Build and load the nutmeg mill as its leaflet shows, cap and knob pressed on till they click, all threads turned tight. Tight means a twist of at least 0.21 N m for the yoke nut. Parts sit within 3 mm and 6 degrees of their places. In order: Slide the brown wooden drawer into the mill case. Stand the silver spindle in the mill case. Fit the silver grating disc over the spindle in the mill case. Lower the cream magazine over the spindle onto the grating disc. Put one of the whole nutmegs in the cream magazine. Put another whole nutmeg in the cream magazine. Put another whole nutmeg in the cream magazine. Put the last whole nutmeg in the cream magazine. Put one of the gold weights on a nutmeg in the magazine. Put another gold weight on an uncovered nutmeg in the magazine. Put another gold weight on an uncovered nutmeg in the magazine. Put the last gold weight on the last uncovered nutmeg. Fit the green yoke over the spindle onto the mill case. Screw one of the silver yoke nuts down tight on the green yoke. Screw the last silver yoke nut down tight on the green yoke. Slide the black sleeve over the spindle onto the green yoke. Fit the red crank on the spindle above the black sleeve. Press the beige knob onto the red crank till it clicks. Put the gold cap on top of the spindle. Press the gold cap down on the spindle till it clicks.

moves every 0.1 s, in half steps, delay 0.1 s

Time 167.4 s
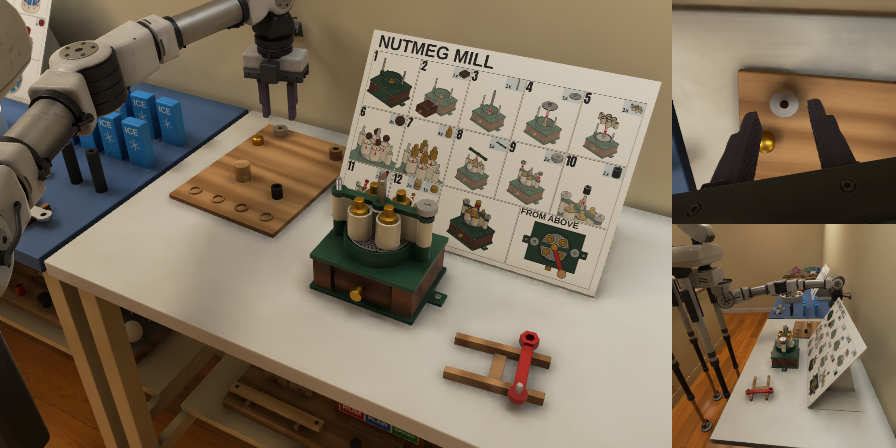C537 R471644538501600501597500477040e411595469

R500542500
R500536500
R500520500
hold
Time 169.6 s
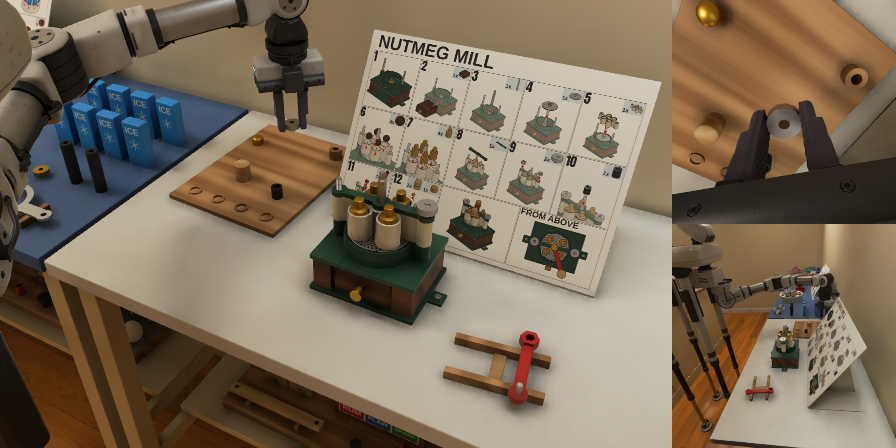C537 R480633505501600502592499539026e397588469

R526464407497428501500
R528466408497428501500
R529464406498430499500
R528464408500430500500
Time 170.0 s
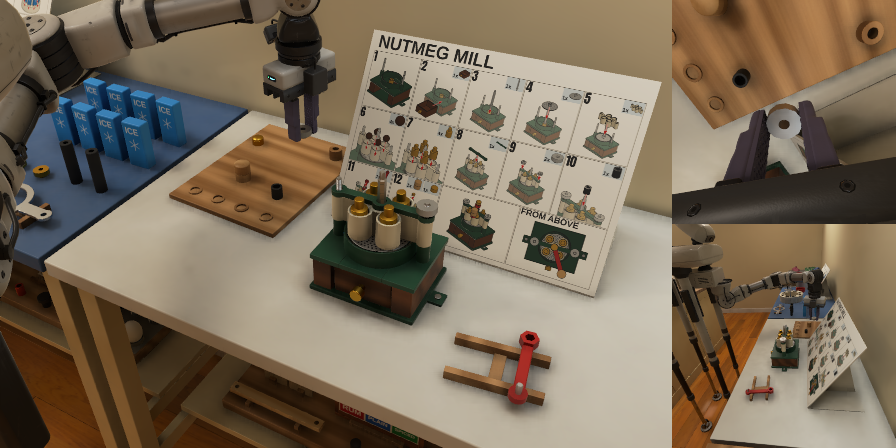C537 R486626485500600501559499581026e398582468

R529464406500428500500
R528464403498430499500
R529462401498434499500
R529462401500440500500
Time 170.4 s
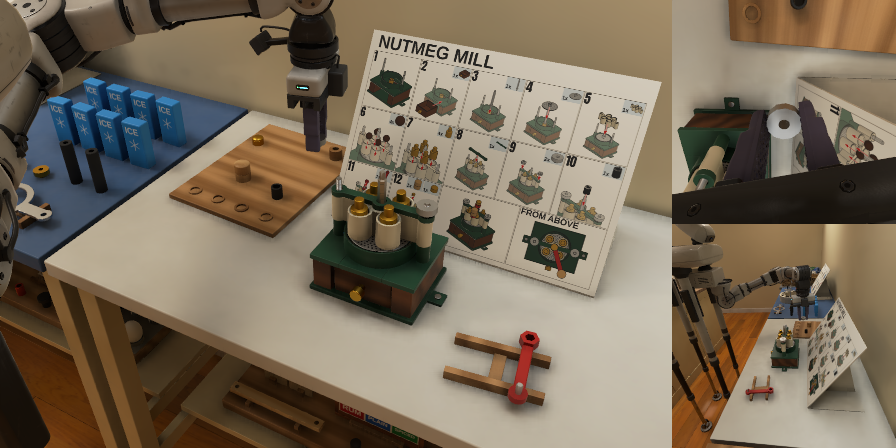C537 R492618464501600501511499599026e403574466

R527466405500448500500
R525476413498456499500
R518500437498470499500
R512522463499484502500
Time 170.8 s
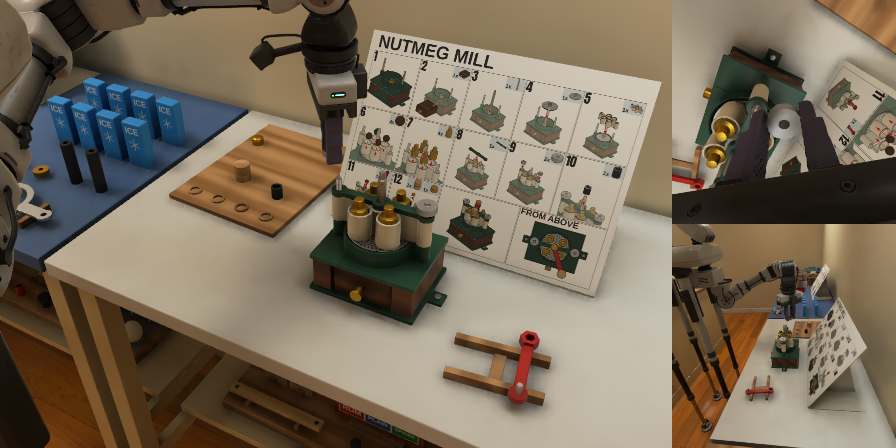C537 R498612444501600501475499597026e410566462

R506522485
hold
hold
hold
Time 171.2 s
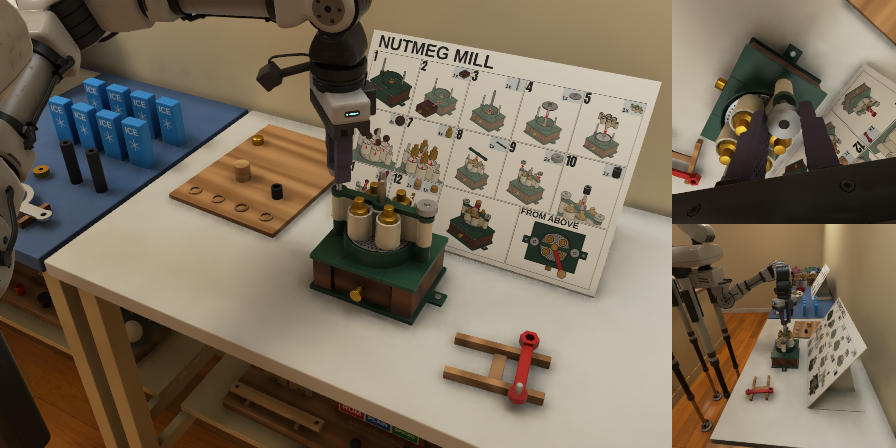C537 R499615441500600501471499596026e412567462

R500502500
R500506500
R500510500
R500512500
R500512500
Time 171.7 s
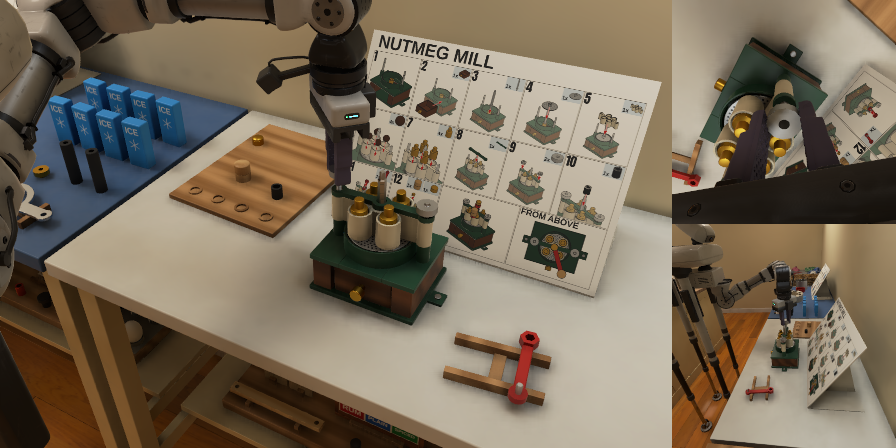C537 R499617441500600501471499596026e412568463

R498510499499500497500
R498510499
R499510502500500500500
R500508500
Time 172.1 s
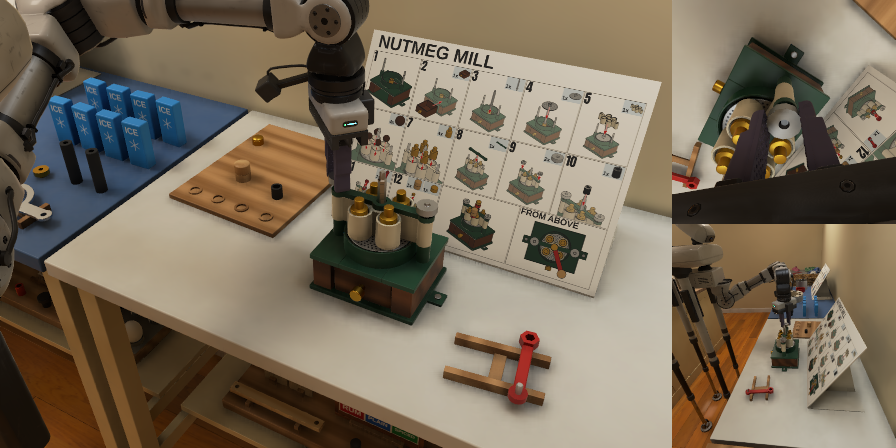C537 R499619441501600501471500596027e411569463

R500500500500500500500
hold
hold
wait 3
R500500500500544500500
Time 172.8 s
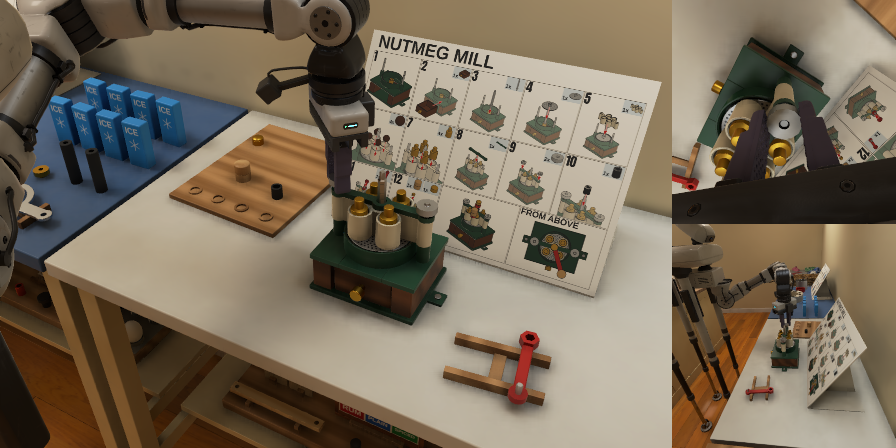C537 R499619441501600501471500596026e411569463

R500500500500588500500
R500500500500602500500
R500500500500604500500
R500500500500604500500
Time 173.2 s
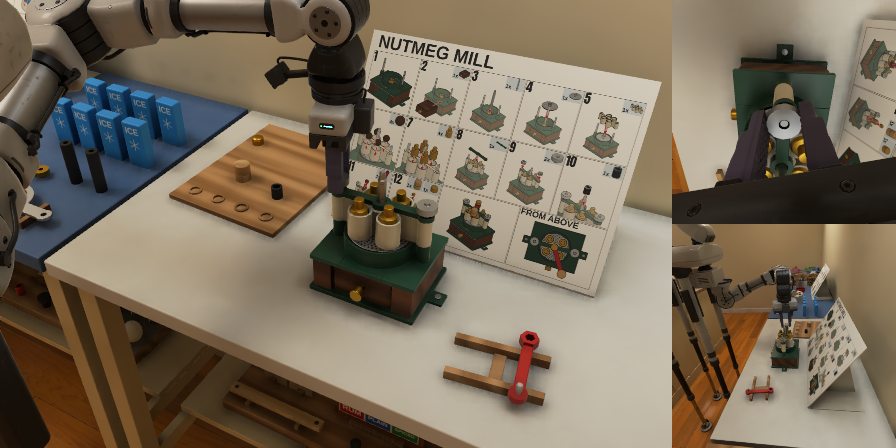C537 R499619441501600501540499591026e412575465

R500500500500604500500
R500500500500604500500
R500500500500604500500e500500500
R501500498500606500500
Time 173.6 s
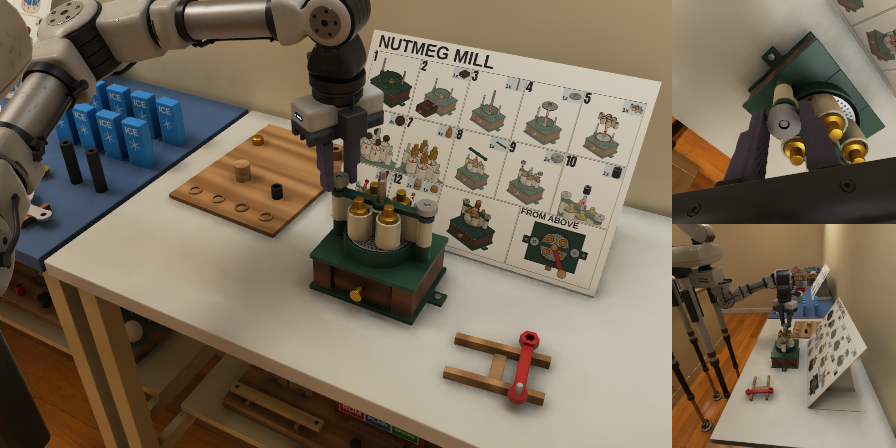C537 R499619441501600500593499537026e413579466

R501500498500606500500e502504501
R501500498500604500500e497490498
R501500498500604500500
R499500497500604500500e503510502
